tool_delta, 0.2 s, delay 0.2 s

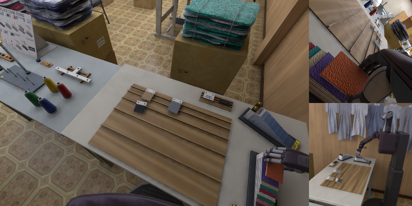R 458 566 124, -1 98 20, -89 -10 45, 54, tips 13 6 105, 18 72 106, 3 72 105, -11 73 102, -23 69 91. Base. Head 15 54. Camera 1437, 0 81 58, 100 0 0

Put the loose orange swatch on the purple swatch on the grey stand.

R499500496511514499485t500512500i500494500m500496500r500497500l500501500 B500500500
